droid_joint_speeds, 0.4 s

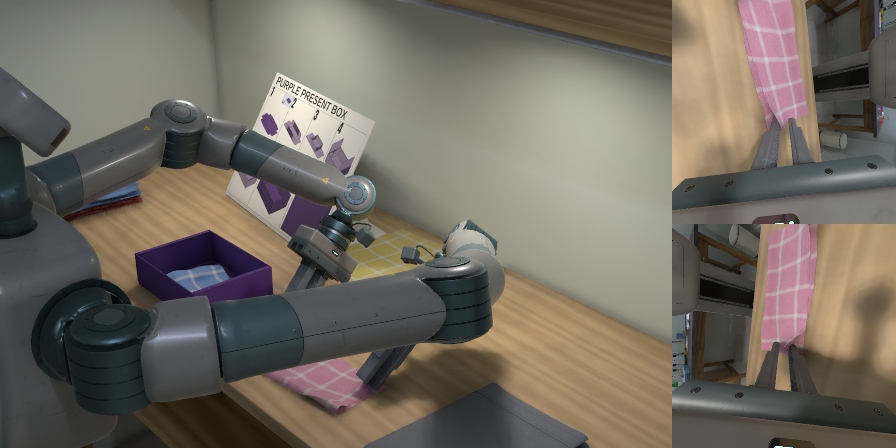R joints 92 25 -106 73 -46 103 -40, 537 -144 825, -72 10 -69, 69 0 -72, 18. L joints 97 18 -116 74 -38 95 -41, 526 84 825, -72 -10 -69, -69 0 72, 18. Torso joints 569. Base. Camera -379 -1306 1754, 54 73 -41, 80 -60 -3

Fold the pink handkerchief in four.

[0.03, 0.02, 0.01, 0.06, 0.03, 0.00, 0.05, 0.74, 0.03, 0.03, 0.01, 0.07, 0.02, -0.01, 0.04, 0.74, 0.000, 0.000, 0.000, 0.000]
